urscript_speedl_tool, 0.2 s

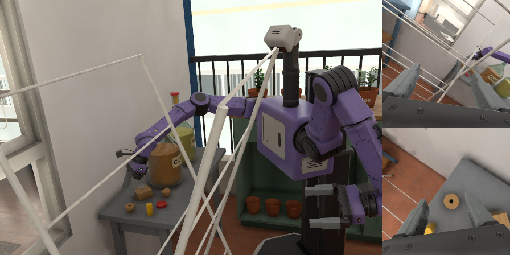R -323 668 1272, -44 88 -20, -43 -1 90, 68. L 283 526 813, -97 12 22, 16 -39 91, 94. Base. Camera 780, -3 32 95, 100 9 0

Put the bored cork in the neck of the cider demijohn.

speedl(in_tool([0.002, 0.015, 0.026, -0.04, -0.03, 0.09]), a=5) # right
rq_move(71) # right
speedl(in_tool([0.000, 0.000, 0.000, 0.00, 0.00, 0.00]), a=5) # left
rq_move(0) # left
set_base([0.000, 0.000, 0.00])
